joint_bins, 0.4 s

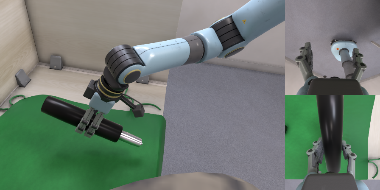R joints 8 33 87 17 -76 44, 479 -520 102, 31 -28 -91, -70 -72 -2, 47. L joints 26 0 89 0 -114 0, 501 241 169, 0 0 -100, 0 -100 0, 104. Torso joints 539. Camera 652 -102 601, -49 -57 -66, -80 59 8

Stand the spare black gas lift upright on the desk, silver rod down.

90 130 177 79 154 161 92 128 128 128 128 128 128 255 128
